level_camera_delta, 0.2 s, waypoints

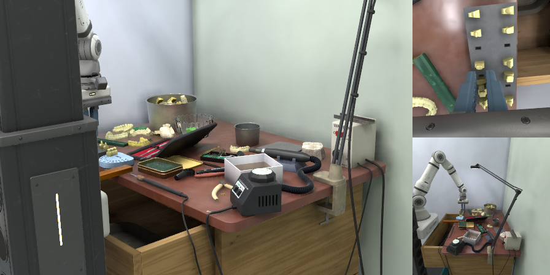R -312 417 1557, 0 100 0, -77 0 -64, 12. Base. Camera 469, -1 27 96, 100 2 0

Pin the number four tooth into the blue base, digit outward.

R507476483500519500488 B500500500
